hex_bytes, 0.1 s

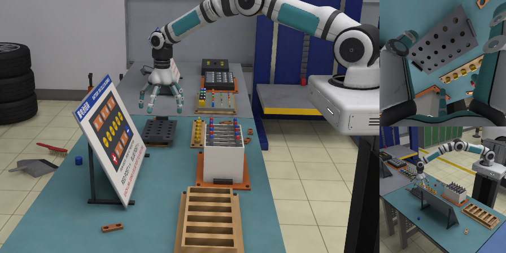R -96 555 1747, 0 100 0, 100 0 -5, 148, tips 0 -82 147, 112 -37 129, 48 66 147, -48 66 147, -113 -37 129. Base. Camera 684, 0 34 94, 100 -1 0

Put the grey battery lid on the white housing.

8017E68A9800800800100800800800800800800800800800800800800800800800800800800
